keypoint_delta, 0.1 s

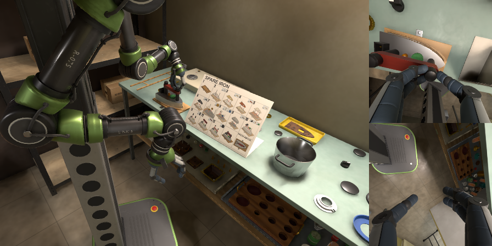R -21 623 535, 29 95 11, 89 -31 34, 49, tips 0 -34 146, 12 32 147, -12 32 147. L -15 630 1241, 0 100 1, 79 0 -62, 16, tips 0 19 144, 12 -13 146, -12 -15 146. Base. Camera 775, 3 59 81, 100 -4 0

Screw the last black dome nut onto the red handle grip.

R500500500496501498504499502t500500500i500500500m500500500 L500500500486499504515499490t500493498i500505498m500506498 B500500500
